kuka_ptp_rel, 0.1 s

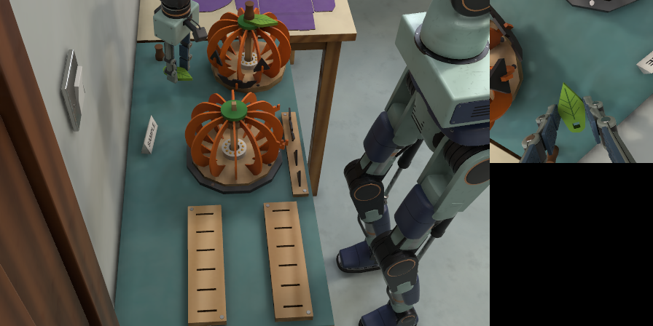R joints 6 58 -25 82 26 41 5, 576 -242 877, 4 -9 -99, 68 73 -4, 39. Torso joints 440. Base. Camera 641 892 1848, -13 -63 -76, -98 19 1

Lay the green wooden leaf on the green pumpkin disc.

PTP_REL {A1 0.47, A2 -2.81, A3 2.27, A4 2.72, A5 -2.15, A6 -0.35, A7 -6.90}
GRIP(29.1)
